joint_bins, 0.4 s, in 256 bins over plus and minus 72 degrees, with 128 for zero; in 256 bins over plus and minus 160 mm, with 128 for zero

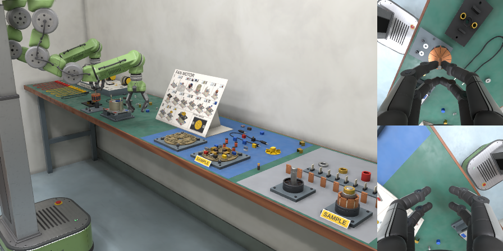R joints 24 -19 66 59 130 135 -36, 444 -358 108, -1 0 -100, -78 62 1, 34, tips 19 -25 147, 18 25 147, -18 25 147, -18 -25 147. L joints -8 -21 72 57 53 -138 -89, 475 142 131, 0 -1 -100, 86 50 0, 1, tips 19 8 146, 18 -10 146, -18 -5 145, -18 5 145. Torso joints 752. Base. Camera -586 -2053 641, 60 74 -30, 78 -63 -2

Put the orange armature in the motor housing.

128 128 127 128 129 127 129 69 128 128 128 128 128 128 128 128 128 128 128 128 124 126 145 121 139 114 137 0 128 128 128 128 128 128 128 128 128 128 128 128 130 128 128 128
